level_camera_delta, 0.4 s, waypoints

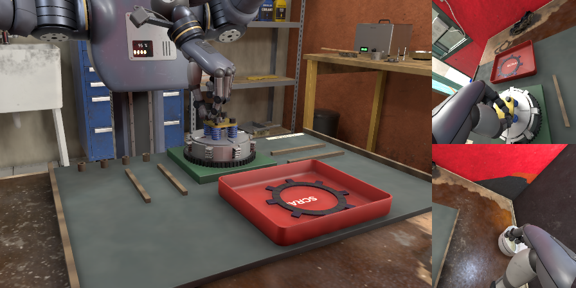R -342 -29 506, 0 100 0, 1 0 -100, 96, tips 15 -12 123, 21 106 124, 4 106 125, -13 107 122, -28 104 102. L -11 160 677, 0 100 0, -82 0 57, 0, tips 16 -35 124, 16 -55 124, 7 -44 67, -9 -40 59, -21 -40 53. Camera 268, 1 31 95, 100 -2 0

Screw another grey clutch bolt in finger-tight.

R500500500500500500500 L499500500500601500501t501488496i502511496m500500496r499498498l500499498
